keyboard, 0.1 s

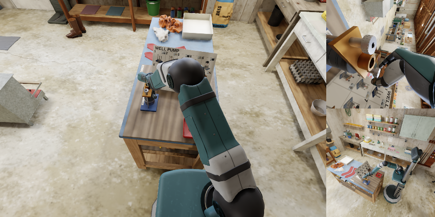R -89 714 717, 27 63 73, -94 0 35, 25, tips 15 19 125, 15 75 126, 6 43 74. Base. Head 6 56. Camera 925, 0 83 56, 100 0 0

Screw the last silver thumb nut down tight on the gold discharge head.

> d1 x6 thumb 0 7 0 index 0 -7 0
